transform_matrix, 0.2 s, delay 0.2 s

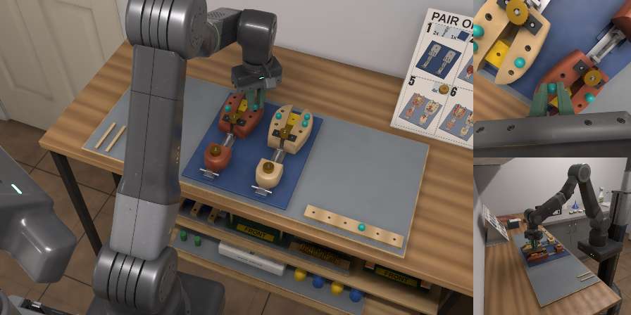R 596 -73 83, 0 0 -100, -63 78 0, 14. Base. Camera -282 -285 993, 60 18 -78, 28 -96 0
matrix: -0.779 -0.627 -0.002 0.596 -0.627 0.779 0.003 -0.073 -0.001 0.004 -1.000 0.083; gripper: 0.014
base: 0.000 0.000 0.000

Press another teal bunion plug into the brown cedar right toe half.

matrix: -0.779 -0.627 -0.002 0.596 -0.627 0.779 0.004 -0.072 -0.001 0.004 -1.000 0.073; gripper: 0.000
